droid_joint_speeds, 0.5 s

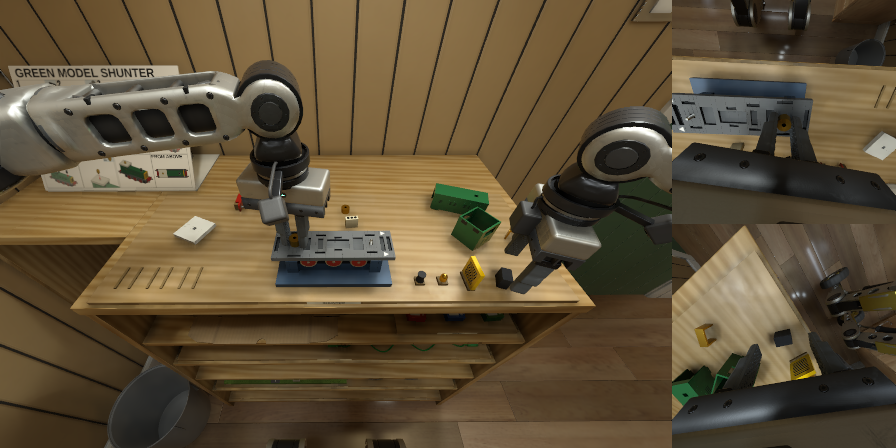R joints 99 72 -100 123 91 -88 -19, 356 -290 62, 0 0 -100, -94 35 0, 67. L joints 93 28 -87 109 94 -93 -110, 389 67 93, 0 0 -100, 18 98 0, 18. Torso joints 397. Base. Head 0 45. Camera 121 0 392, 71 0 -71, 0 -100 0

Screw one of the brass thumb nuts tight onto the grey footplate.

[0.00, 0.00, 0.00, 0.00, 0.01, -0.01, 0.00, 0.39, -0.03, 0.00, 0.04, 0.00, -0.02, -0.03, -1.73, 0.87, -0.002, 0.000, 0.000, 0.000, 0.00, 0.00]
